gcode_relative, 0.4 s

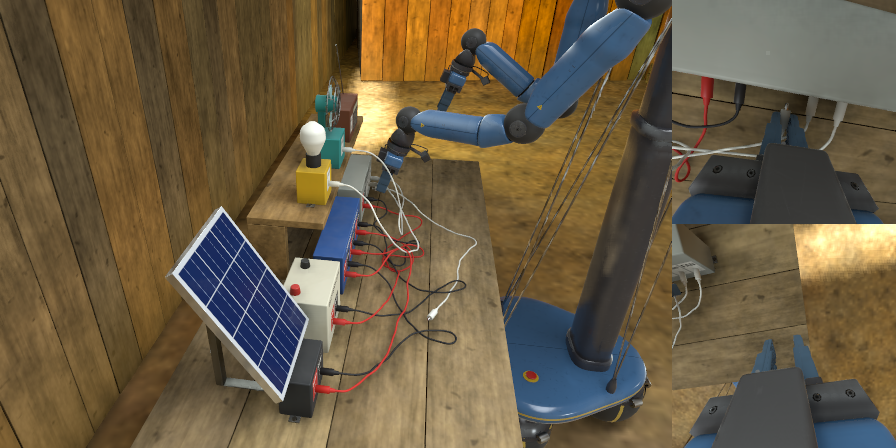R 428 -299 212, 33 0 -94, 1 -100 0, 28. L 594 -8 53, 30 0 -95, 0 -100 0, 12. Base. Camera 495 1409 769, 14 -85 -51, -99 -16 -1

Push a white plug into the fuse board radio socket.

T2 G91 G1 X16.9 Y4.9 Z-2.6 A0.0 B0.0 C0.0 S0.2
